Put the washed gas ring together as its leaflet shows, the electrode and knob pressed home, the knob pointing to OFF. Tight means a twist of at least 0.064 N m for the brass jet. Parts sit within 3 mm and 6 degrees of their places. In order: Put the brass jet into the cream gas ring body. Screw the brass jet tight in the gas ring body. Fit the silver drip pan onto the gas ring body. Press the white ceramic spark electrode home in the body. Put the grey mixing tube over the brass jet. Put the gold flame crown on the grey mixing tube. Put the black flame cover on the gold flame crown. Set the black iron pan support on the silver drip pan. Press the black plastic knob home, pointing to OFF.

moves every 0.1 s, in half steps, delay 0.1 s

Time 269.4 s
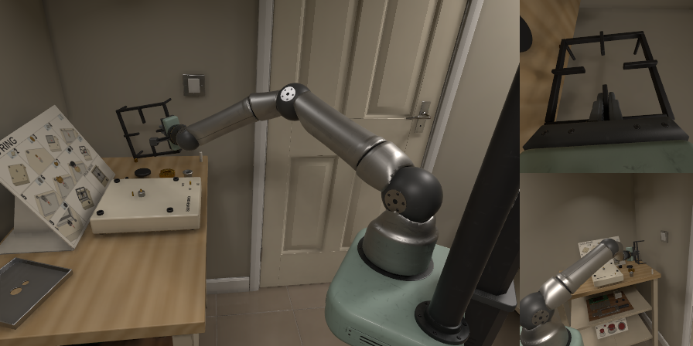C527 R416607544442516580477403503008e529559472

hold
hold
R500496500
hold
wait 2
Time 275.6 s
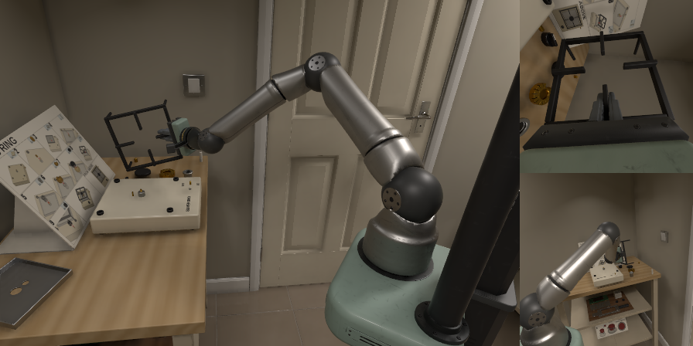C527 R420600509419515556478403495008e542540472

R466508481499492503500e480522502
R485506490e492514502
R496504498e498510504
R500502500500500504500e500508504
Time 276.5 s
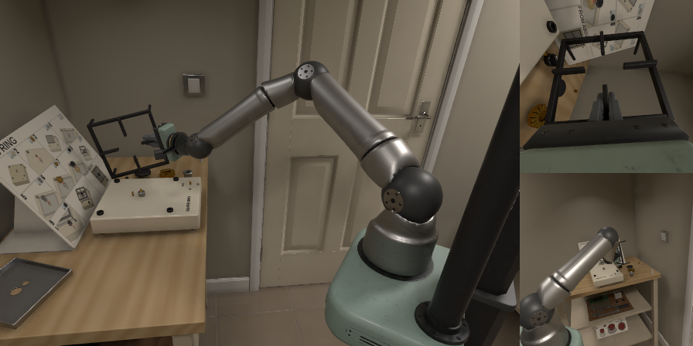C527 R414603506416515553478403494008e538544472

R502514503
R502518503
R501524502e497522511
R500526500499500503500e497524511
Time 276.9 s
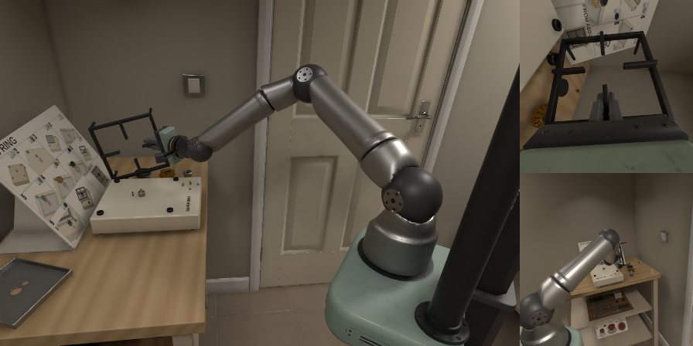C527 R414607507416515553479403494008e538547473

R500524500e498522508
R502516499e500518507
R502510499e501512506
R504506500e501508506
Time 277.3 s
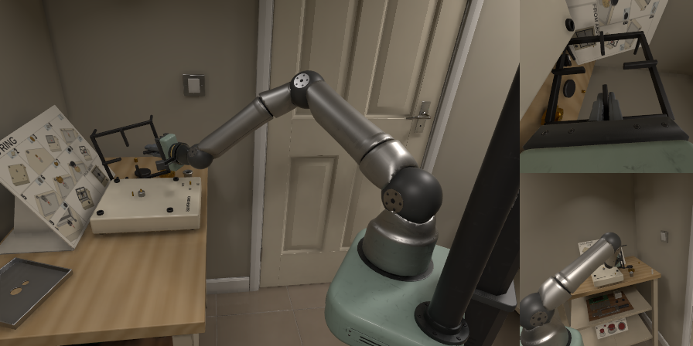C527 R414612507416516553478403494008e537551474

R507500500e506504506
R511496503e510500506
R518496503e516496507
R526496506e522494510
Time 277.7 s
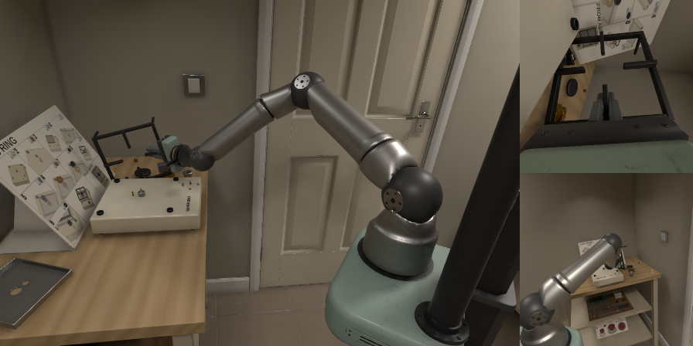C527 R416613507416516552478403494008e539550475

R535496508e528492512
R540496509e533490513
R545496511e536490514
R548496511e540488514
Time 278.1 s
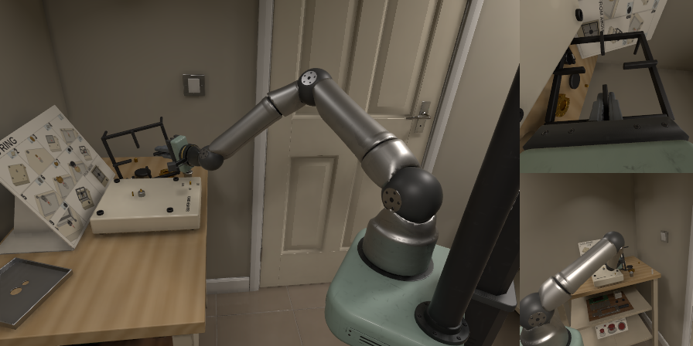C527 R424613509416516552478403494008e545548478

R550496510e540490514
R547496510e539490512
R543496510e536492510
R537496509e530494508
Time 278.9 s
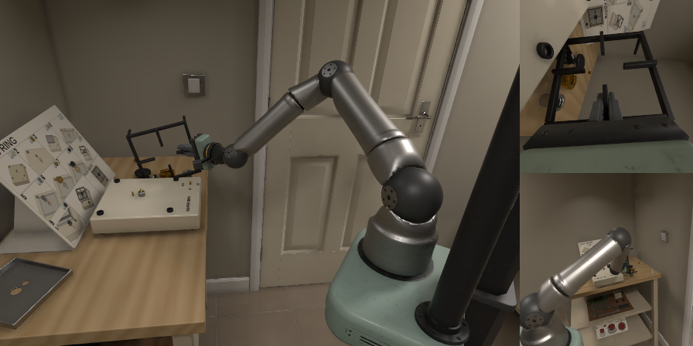C527 R440613513416516552478403494008e557544481

hold
hold
hold
hold
R498492497
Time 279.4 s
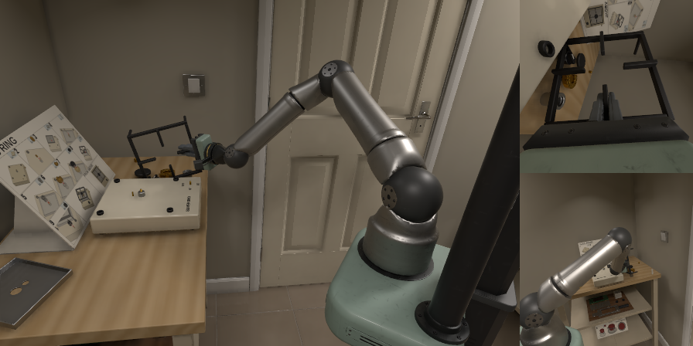C527 R440613513416516553478403494008e557544481

R497484495
R495470487497500502500
R495456480492500502500
R495440468487500501500
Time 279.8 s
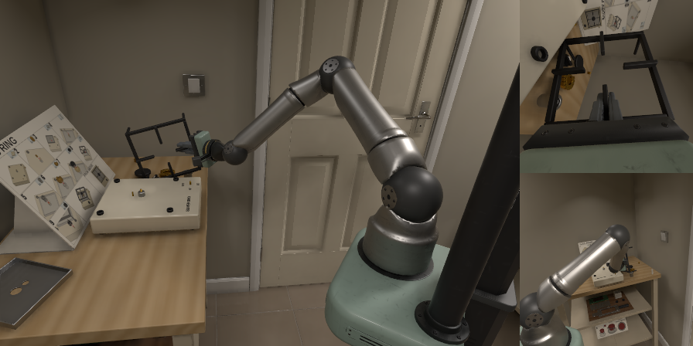C527 R439608510417518552477403497008e557538478

R499430459479500500500
R502420448474500499500
R502418439468498497500
R503420434468498497500
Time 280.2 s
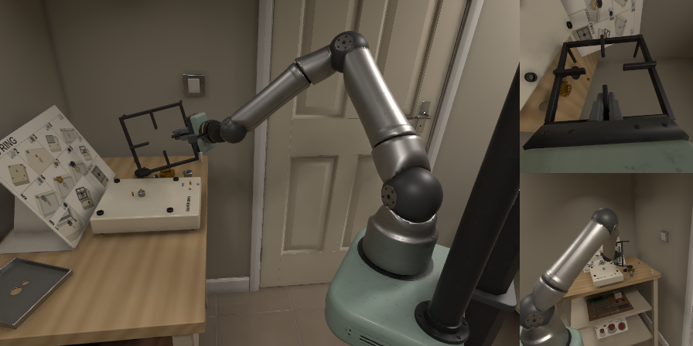C527 R439592499418532547472405516008e561520465

R506428430468500497500
R504444419468500497500
R504458407468500497500
R506476402469500495500
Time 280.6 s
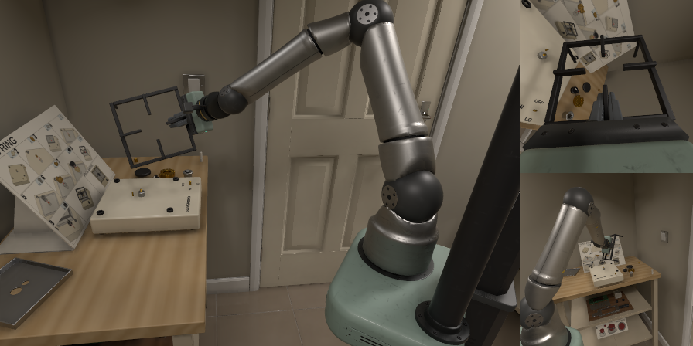C527 R441580481420547537467414539008e564504445

R506488398469500495500
R505494416476500498500
R503496441483500498500
R502498455486500499500
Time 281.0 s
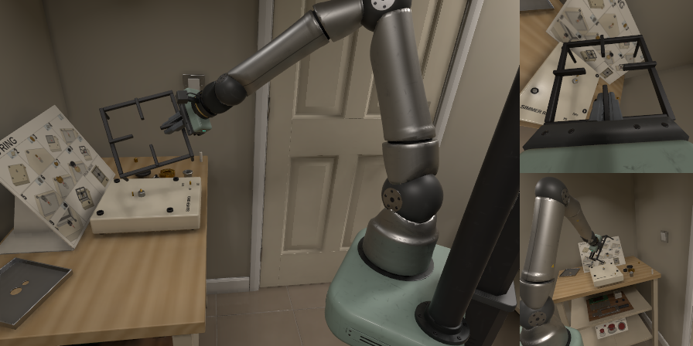C527 R443579463423557527463425555008e563497428

R501498449486500499500
R502498455486500499500e484488436
R500494456487500501500e484492433
R496486456486500504500e491492445
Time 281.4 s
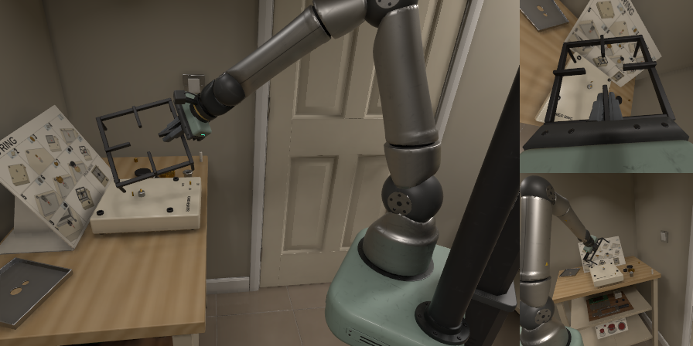C527 R444581453425562521460432562008e561496416

R499484459488500503500e499494462
R504492463488502500500e503496477
R502496460487502501500e504498484
R502504436478500499500e504498484
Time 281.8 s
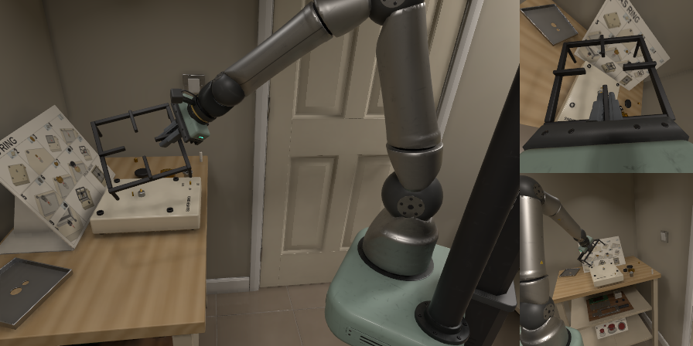C527 R444581444426565515460438568008e561494410

R504516415470498496500e501500486
R505536412467498496500e493502500
R504554424467500496500e479508516
R505572437466500494500e467514531
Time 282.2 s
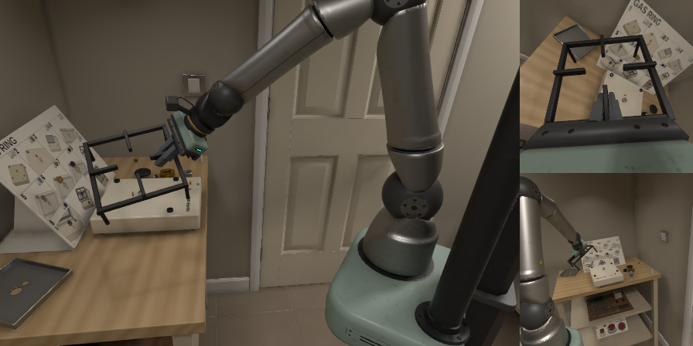C527 R446590426429571499457458580008e558495409

R503584445466500494500e455522542
R504590451467500496500e446528547
R504590451467500496500e441534541
R506584455469498495500
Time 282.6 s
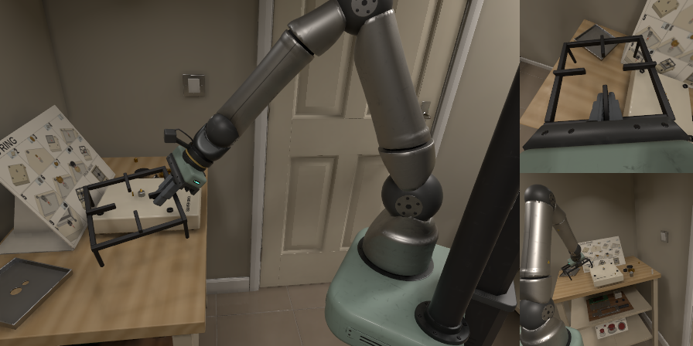C527 R447611414434573481455482588008e546501418

R505578460472498495500
R503562473478500499500
R502544480487500501500
R503524489492500502500
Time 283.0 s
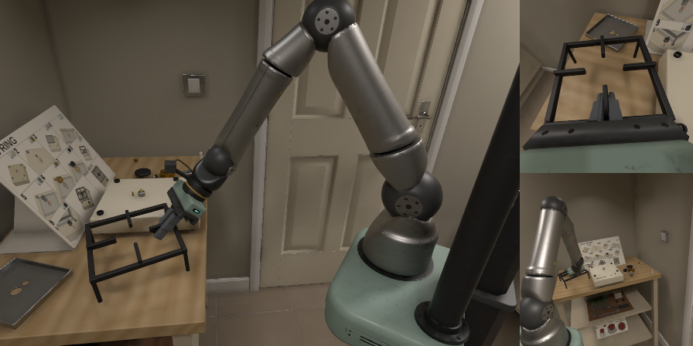C527 R447626407437571469454498589008e534509423

R502510496
hold
R500498500
R500496500
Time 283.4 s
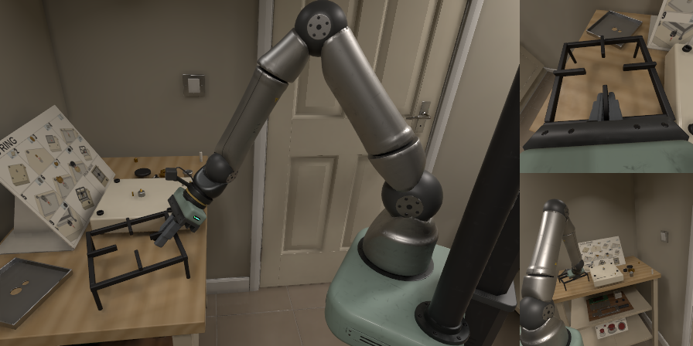C527 R448628406437571469454499589008e533510423

hold
hold
R500494500497500502500
hold
R501496502
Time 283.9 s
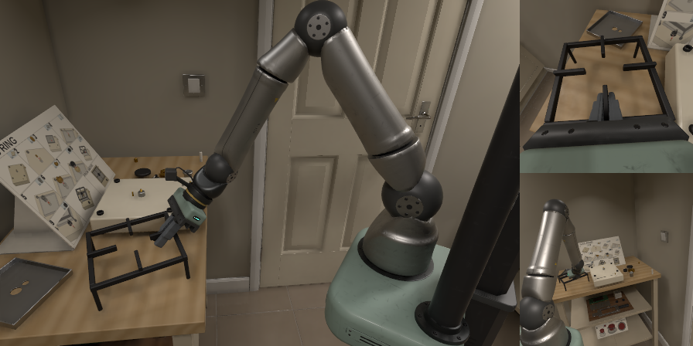C527 R448628406437571468455500589008e533510424

hold
R500498500497500506500
R498502501496500509500
R498510501496500509500
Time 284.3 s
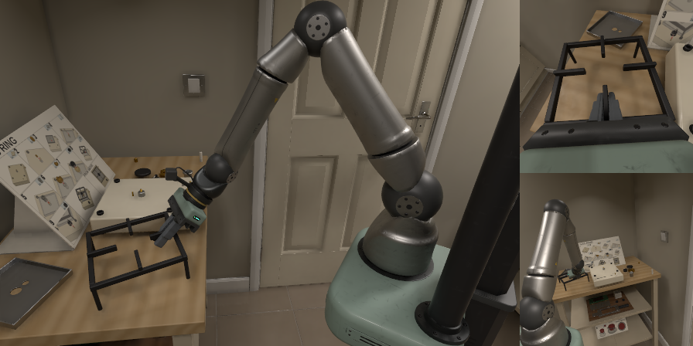C527 R447629406436570467455500589008e532511424

R500514500496498509500
R500514500
R501514502498500504500
R502508499
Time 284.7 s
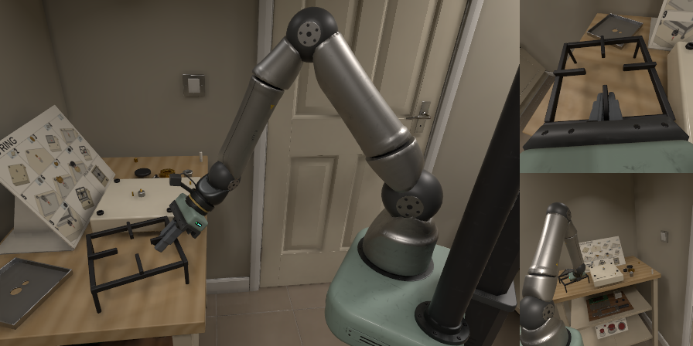C527 R447633407434567466454500589008e528514424

R502504499
hold
hold
hold
R500504500500500500516
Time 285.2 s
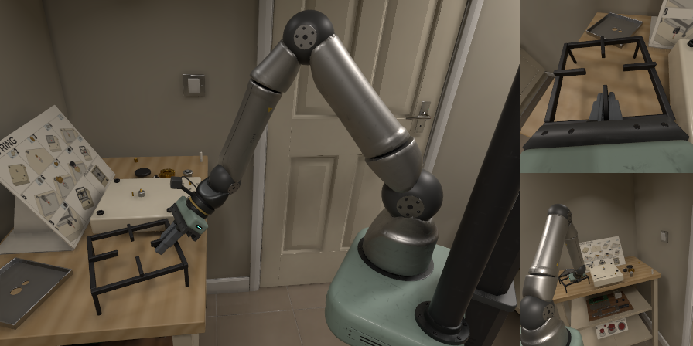C527 R447634407433566466454500589008e528514425

hold
hold
R500500500
hold
hold
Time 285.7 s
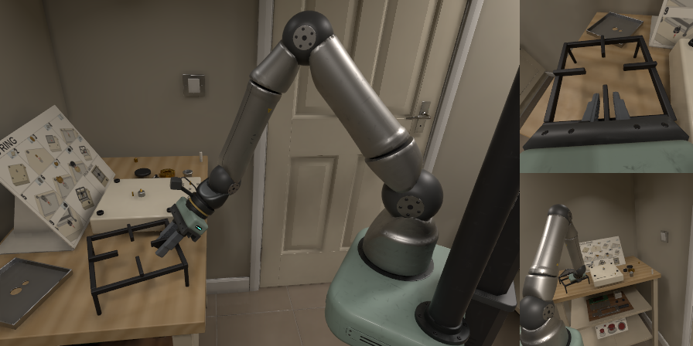C527 R447634406433566466454500589024e527515425

hold
hold
R500502500
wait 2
R504496502
R506490503
R509480504
R510470506
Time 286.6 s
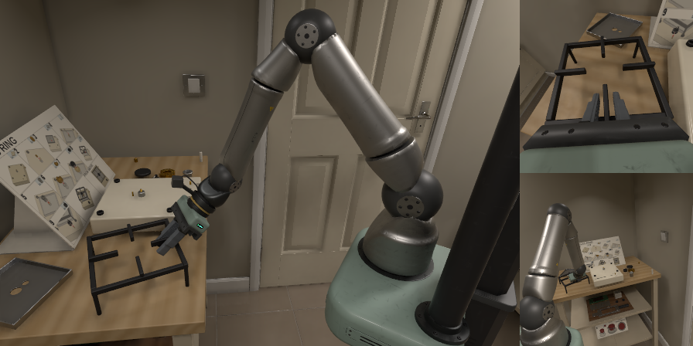C527 R448632407433566466454500589024e530513425

R511458507502504499500
R511452512501510497500
R510450525501518497500
R504452544501526495506
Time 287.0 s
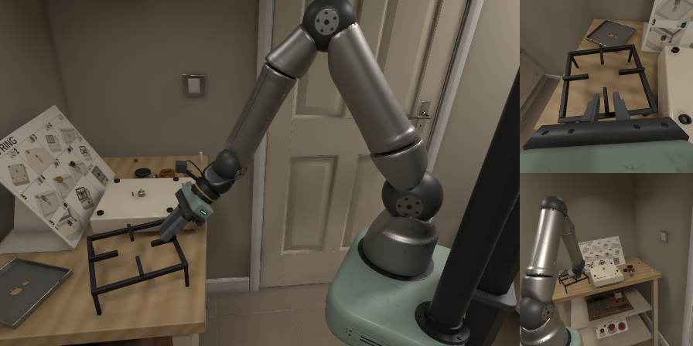C527 R451622411432567472461500592024e539506422

R500460564500536493500
R496472585500542493500
R496482601502544492500
R497488610502544492500
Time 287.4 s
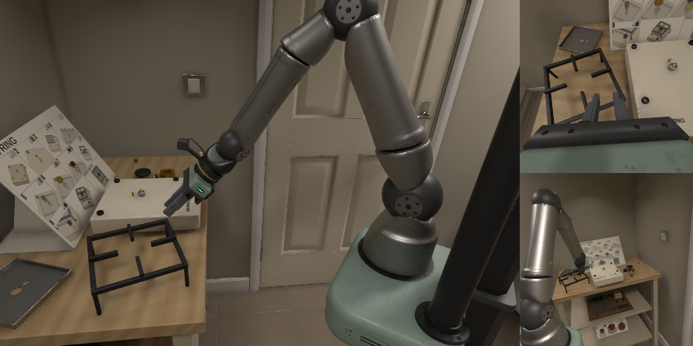C527 R450615429430572493491500600024e545502420

R498492612499542491500
R497494610499540491500
R498500612499540491500
R497504610498538492500
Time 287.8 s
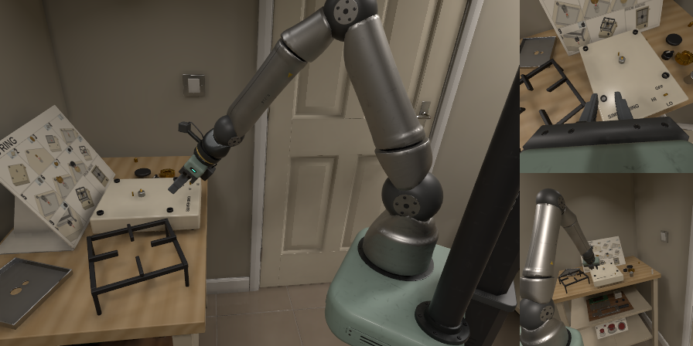C527 R449614454437576514523500597030e545503425

R498506612498536492500
R498508609499534494500
R498510605499530494500e485528546
R499514607496528493500e487534554
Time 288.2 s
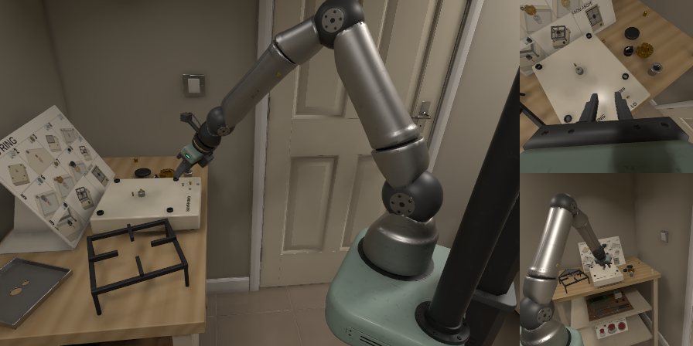C527 R448616478447580528547500588030e543509437

R500518608496528493500e487540558
R497522603496524493500e485546557
R496526601496520493500
R499530602494520494500
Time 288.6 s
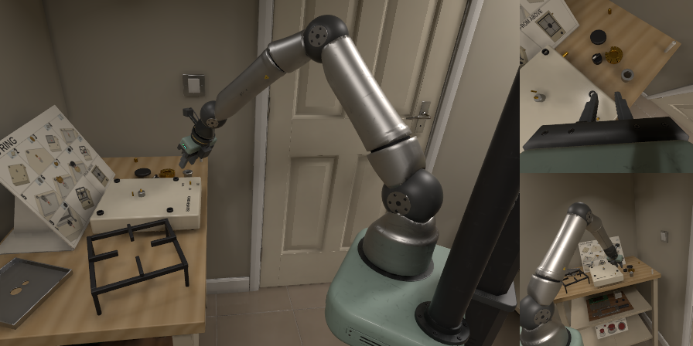C527 R447621502458584534563500578030e539520450

R498532600494518494500
R498534600495516496500
R497534599495516496500
R499532598494516494500
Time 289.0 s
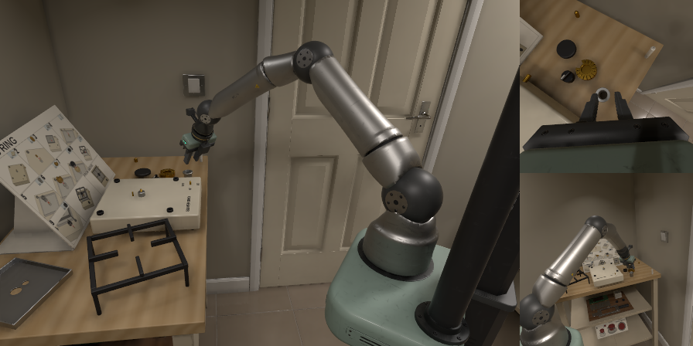C527 R446628524466587535573500569030e536535464

R498532589495512496500
R497532578496510498500
R497528559498508497500
R498524540499506498500
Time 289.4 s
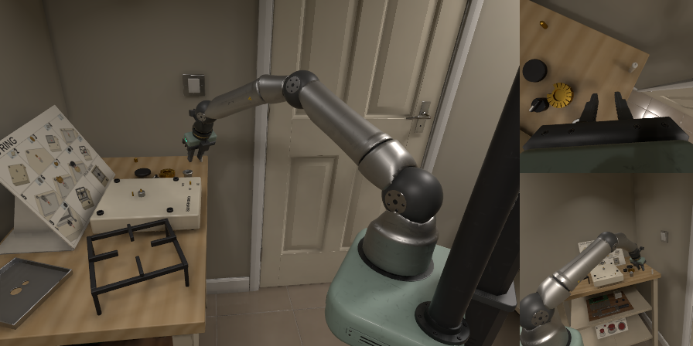C527 R446636541473590534578500562030e532553472

R499514522
R498508508e501514506
Re503506505
R500502500
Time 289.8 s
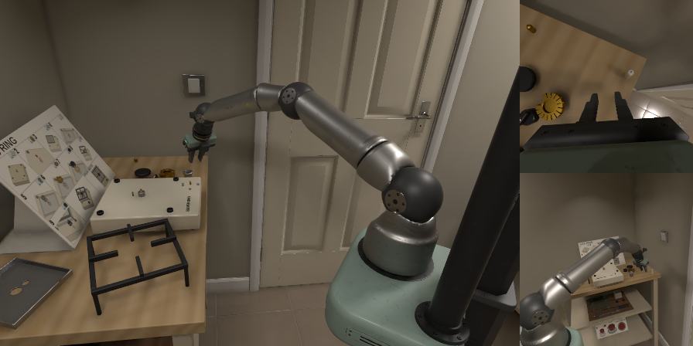C527 R445638544473590534579500561030e531558474

hold
hold
hold
R499498503503508501500
R498494508504518502500
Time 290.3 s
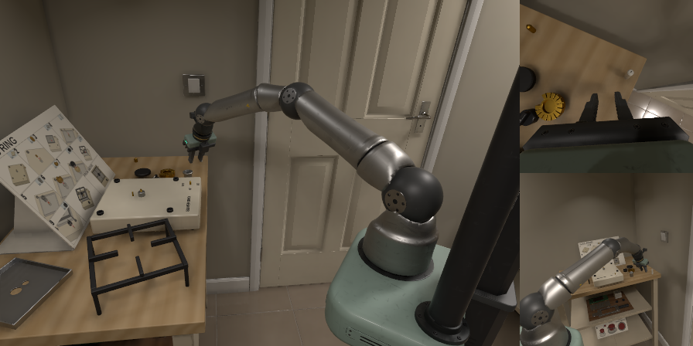C527 R445638545473589536580500559030e531558473

R499490514506530503500
R501490522508542502500
R499492526509548504500
R499500526511546503500
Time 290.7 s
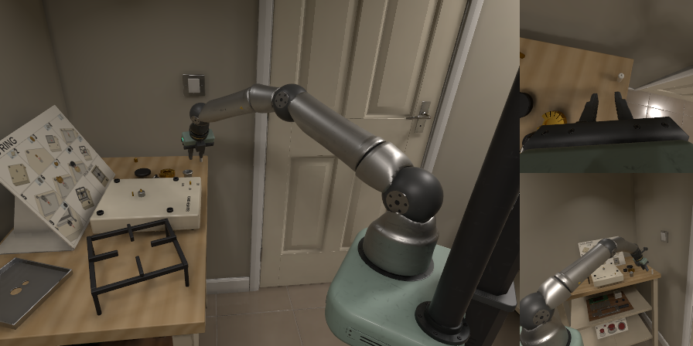C527 R445636549483587547594500533030e524560469

R500504521510536501500
R499508514505524501500
R502508511503512501500
R500506504
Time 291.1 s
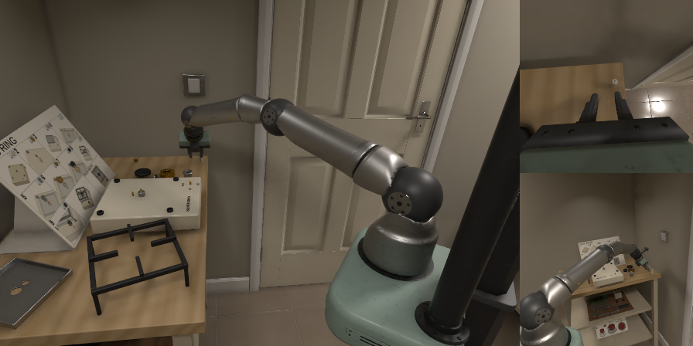C527 R445637553492584553599500514030e519569466

R498502501
hold
R500502500
hold
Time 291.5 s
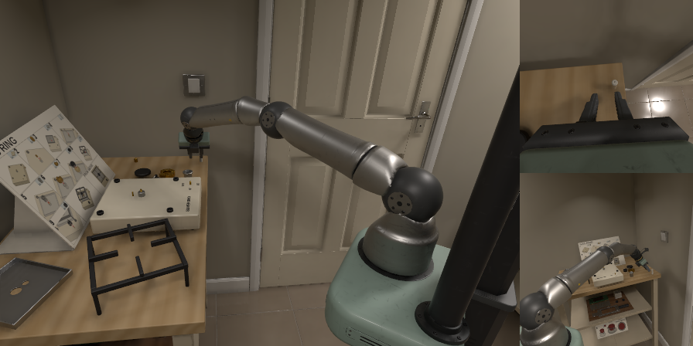C527 R445638553493584554599500514030e518569466

hold
R500496488500500500497
R501492474503498501500
R501482453503496501500
R504478435503494501500
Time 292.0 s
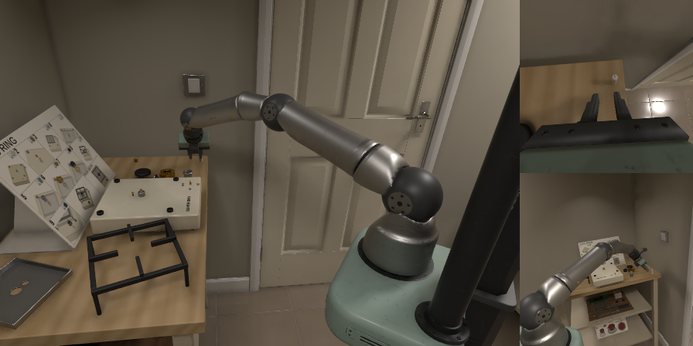C527 R445636547491583555599500516027e520559464

R505472416503490501500
R506468406503488501500
R505468400503488501500
R507470399502486499500
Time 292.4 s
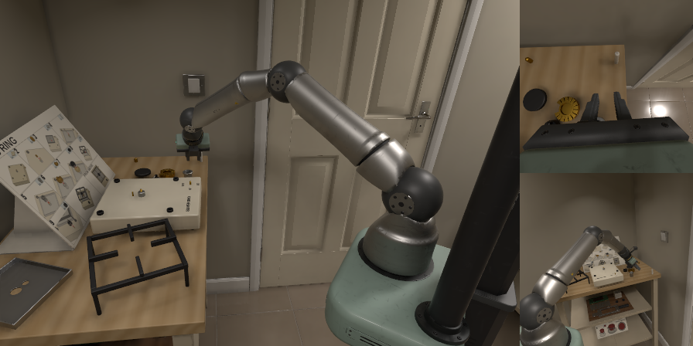C527 R447629527485581556597501524027e523537453

R505468400502482499500e512426433
R504468403504480500500e514432432
R503470401503478501500e520438438
R503470401503474501500e526442441
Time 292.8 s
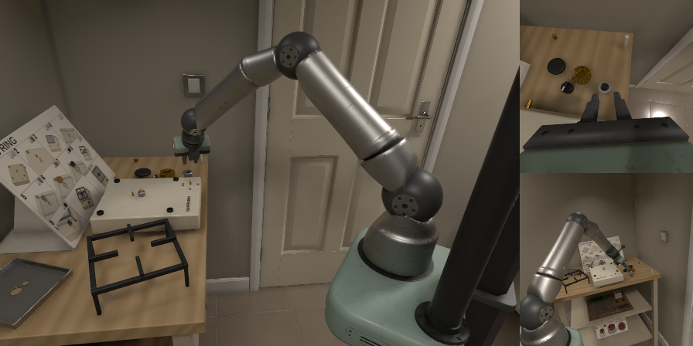C527 R448622505476580555592500539027e527521438

R502474400503470501500
R501482398503466501500
R502492400504462502500
R500500401504458502500
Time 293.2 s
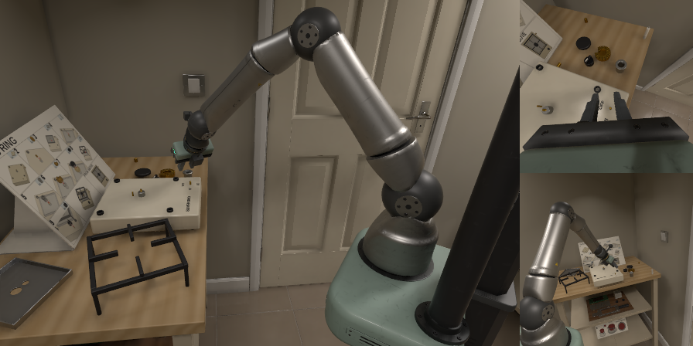C527 R449617482461578550579500562027e533511425

R500506412501460502500
R501510426501466502500e516484484
R502512432501466502500e528488525
R502508423501458502500e542488549
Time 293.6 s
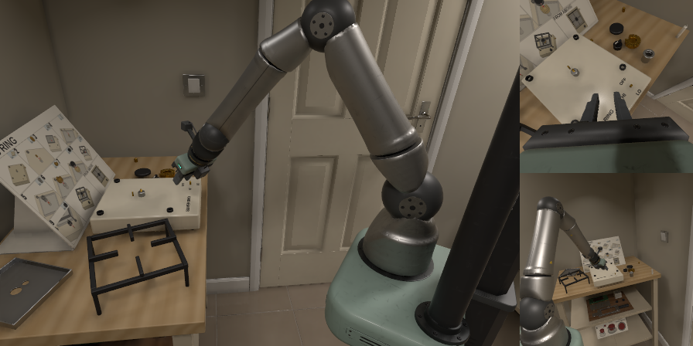C527 R450619464447576537558500581027e537507421

R500502403501448502500
R500500392502440503500
R501498389500436504500
R501498386499434505500
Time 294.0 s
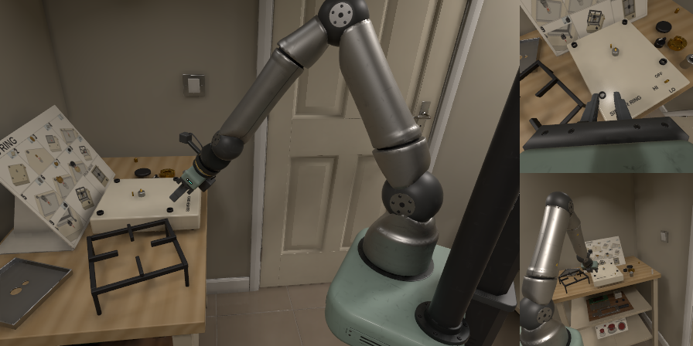C527 R451620441435575512518500598027e547506434

R504498382499432505500
R504498391500434504500
R502502404500438504500
R501506426498452504500
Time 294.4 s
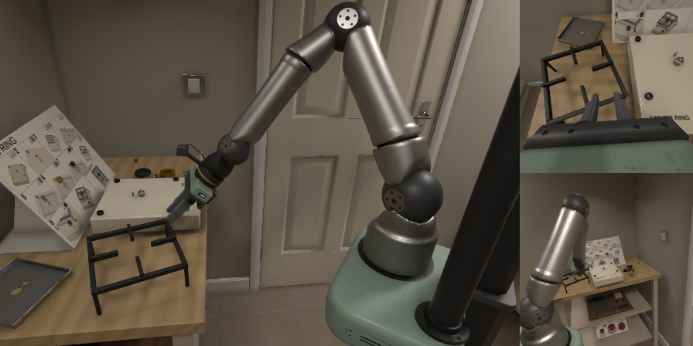C527 R452620416435573479469500595027e550512449

R499510450498468504500
R498510469499482503500
R497508488500492500500
R498504497
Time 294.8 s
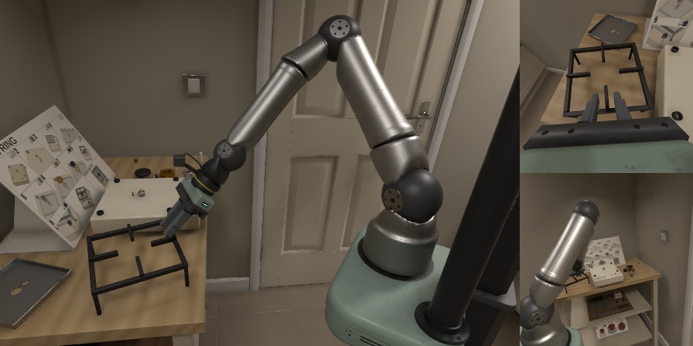C527 R452622409438572469454500589027e548517454

hold
R498502501
hold
hold
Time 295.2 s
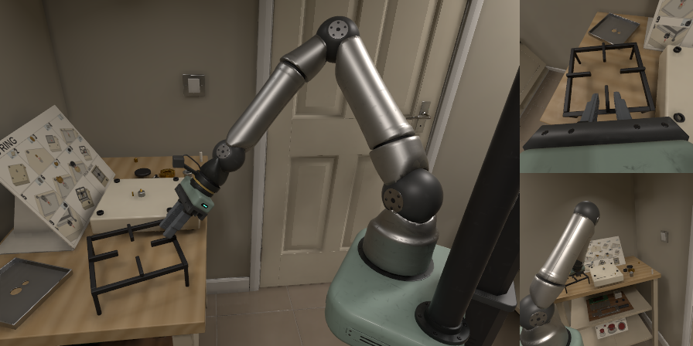C527 R452622409438572468454500589027e548517454

R500504500
R497510499
R495516499
R494522497
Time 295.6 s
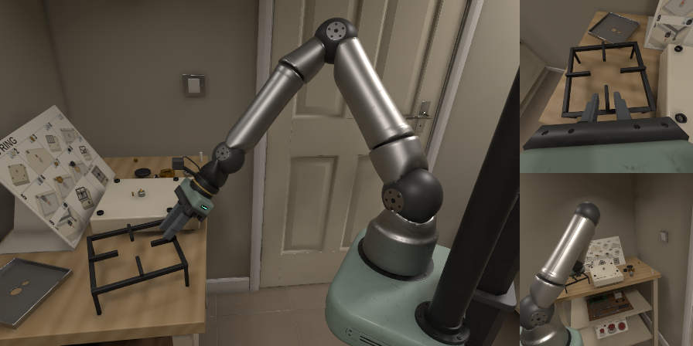C527 R451624409438572468454500589027e546519455

R491524496
R490524494
R491526496
R493526495
